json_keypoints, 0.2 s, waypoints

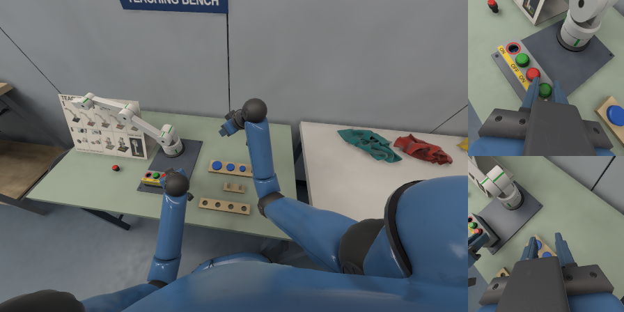R 608 -76 1018, 52 33 -79, 56 -83 2, 36. L 520 187 870, 63 30 -71, 43 -90 0, 27. Base. Camera 104 -13 1507, 59 -11 -80, -19 -98 0
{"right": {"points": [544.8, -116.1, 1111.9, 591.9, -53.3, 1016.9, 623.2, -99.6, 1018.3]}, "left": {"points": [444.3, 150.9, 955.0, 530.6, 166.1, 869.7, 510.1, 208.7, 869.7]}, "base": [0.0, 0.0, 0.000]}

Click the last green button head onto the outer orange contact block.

{"right": {"points": [544.0, -116.4, 1112.0, 591.3, -53.6, 1017.1, 622.5, -99.9, 1018.5]}, "left": {"points": [443.4, 150.1, 957.7, 532.9, 158.6, 872.4, 505.9, 214.7, 872.4]}, "base": [-0.2, 0.0, 0.000]}
